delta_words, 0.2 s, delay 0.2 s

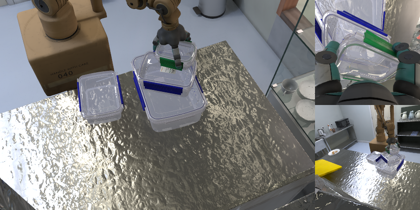R 44 953 873, 12 99 -3, 94 -12 -33, 128, tips 0 -73 121, 59 34 121, -72 41 117. Camera 1251, -1 84 55, 100 2 0

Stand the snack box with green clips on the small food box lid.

R left 32 down 18 near 16 ccw 5 close 14t501514504i454482492m545486506
